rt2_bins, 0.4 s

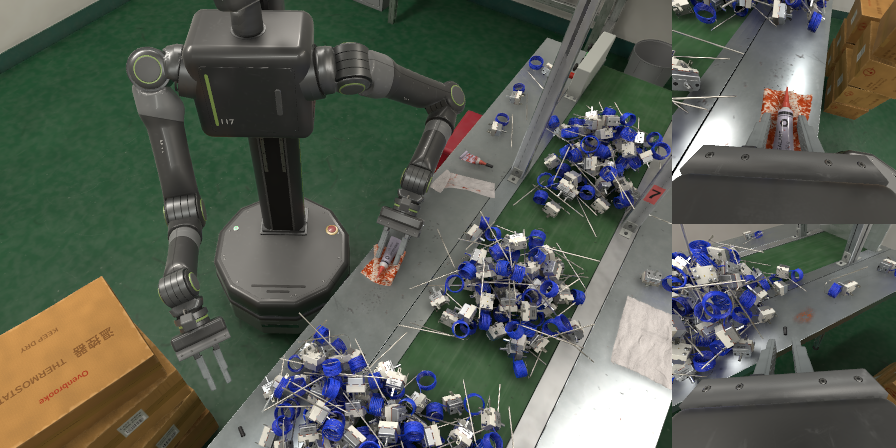R 735 -25 94, 72 41 -56, 50 -87 0, 22. L 377 344 24, 70 -32 -64, -42 -91 0, 38. Camera 1117 220 1158, -60 -1 -80, -2 100 0

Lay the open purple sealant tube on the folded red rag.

0 128 128 128 128 128 128 204 134 131 169 128 128 128 167
